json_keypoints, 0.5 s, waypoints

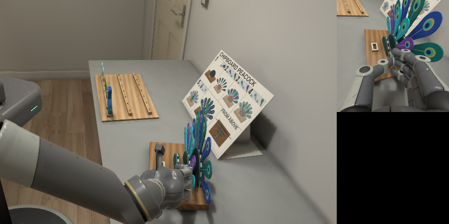R 627 27 111, 17 84 -51, 97 -7 21, 0, tips 0 -11 175, 30 6 176, 0 10 179, -30 4 176. Base. Camera 672 -567 694, -12 84 -53, 97 21 11
{"arm": {"points": [605.8, -73.9, 172.4, 617.0, 27.8, 108.9, 636.5, 26.3, 113.1], "thumb": [0.0, -11.1, 175.3], "index": [30.3, 5.6, 176.1], "middle": [0.0, 10.2, 178.7], "ring": [-30.3, 4.0, 176.3]}, "base": [0.0, 0.0, 0.000]}

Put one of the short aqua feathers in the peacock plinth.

{"arm": {"points": [605.9, -71.9, 171.4, 617.6, 29.5, 107.5, 637.1, 28.0, 111.8], "thumb": [0.0, -4.5, 172.3], "index": [30.3, 6.2, 176.8], "middle": [0.0, -0.7, 174.4], "ring": [-30.3, 4.4, 176.2]}}
